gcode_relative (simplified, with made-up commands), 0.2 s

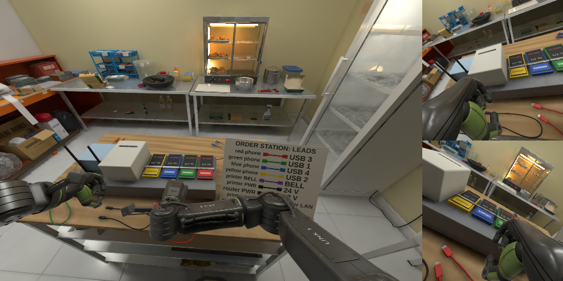R 390 182 104, 24 19 -95, 97 -1 25, 15, tips 17 25 107, 17 66 108, 6 44 75, -10 40 66, -21 39 59. L 327 374 197, 10 -23 -97, -91 -42 0, 10, tips 18 -30 106, 18 -65 107, 6 -44 74, -10 -40 66, -21 -39 59. Base. Head 4 39. Camera 107 9 629, 78 5 -63, 7 -100 0

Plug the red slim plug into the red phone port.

T1 G91 G1 X-2.7 Y-0.2 Z0.8 A0.0 B0.0 C0.0 S15.2
T1 M100 (thumb) -1.5 -6.2 -0.4
T1 M100 (index) -0.3 -2.8 -0.9
T1 M100 (middle) -0.3 -0.2 -1.0
T2 G91 G1 X0.0 Y0.0 Z0.0 A0.0 B0.0 C0.0 S10.1
